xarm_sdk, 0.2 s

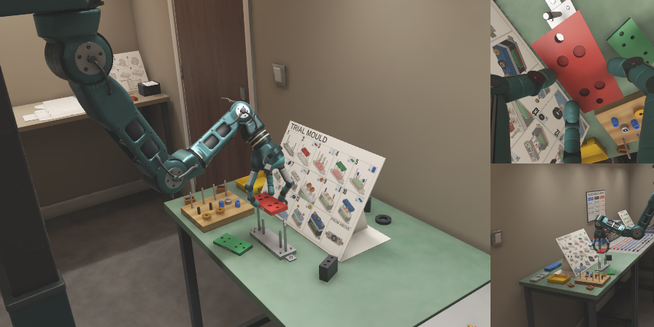R 515 -22 151, 3 -6 -100, -43 90 -6, 55, tips 0 -29 149, 44 25 152, -24 14 149. Base. Camera -147 -954 746, 49 78 -39, 83 -55 -7
arm.set_servo_cartesian([515.2, -22.0, 150.6, -176.3, 0.2, -154.4])
arm.set_gripper_position(319)
arm.move_thumb(0.0, -29.0, 149.3)
arm.move_index(44.1, 25.5, 152.3)
arm.move_middle(-24.3, 14.1, 149.3)
base.move(0.0, 0.0, 0.0)

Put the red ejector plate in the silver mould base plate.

arm.set_servo_cartesian([518.4, -18.1, 118.6, -176.7, 0.0, -155.1])
arm.set_gripper_position(233)
arm.move_thumb(0.0, -22.3, 146.9)
arm.move_index(12.9, 7.2, 143.3)
arm.move_middle(-9.5, 5.7, 142.4)
